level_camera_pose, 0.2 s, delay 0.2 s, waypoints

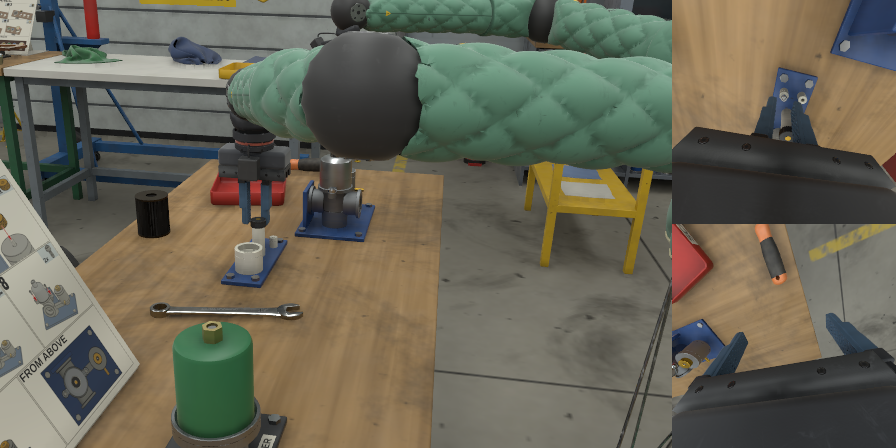R 35 305 1536, 0 100 0, 30 0 95, 110. L -126 406 1075, 0 100 0, 99 0 -16, 22. Camera 467, 1 36 93, 100 -2 0
R509576634500600500530500595110 L468601519500600500599500484022

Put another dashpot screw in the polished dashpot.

L468606518500600500599500484022
